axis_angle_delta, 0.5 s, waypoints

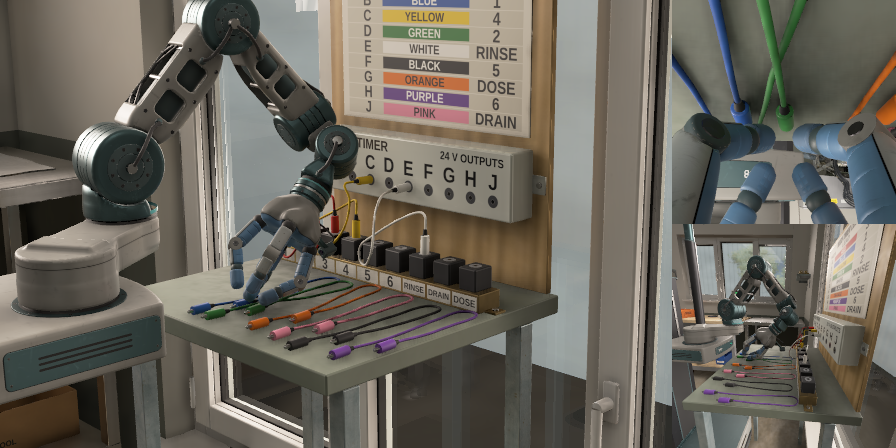R 340 -51 43, -72 -6 -70, -43 -75 51, 27, tips 0 -23 158, 23 0 157, 0 23 158, -23 0 158. Base. Camera -643 -1367 523, 64 73 -23, 75 -66 -2

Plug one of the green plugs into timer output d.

position: 0.4 -0.5 -1.1; rotation: -0.14 0.99 -0.03 3.8; gripper: 2.7; thumb: 0.0 0.0 -0.1; index: 0.0 0.0 0.0; middle: 0.0 0.0 0.0; ring: 0.0 0.0 0.0
base: 0.0 0.0 0.0
